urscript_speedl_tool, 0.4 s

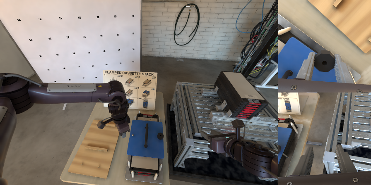R 316 504 279, -10 65 76, 99 0 13, 41. L -91 583 328, -1 100 0, -47 0 88, 34. Base. Camera 722, 0 67 74, 100 0 0

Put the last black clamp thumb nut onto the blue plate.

speedl(in_tool([0.000, 0.000, 0.000, 0.00, 0.00, 0.00]), a=5) # right
rq_move(159) # right
speedl(in_tool([-0.112, -0.015, 0.014, 0.00, 0.00, -1.89]), a=5) # left
rq_move(255) # left
set_base([0.000, 0.000, 0.000])
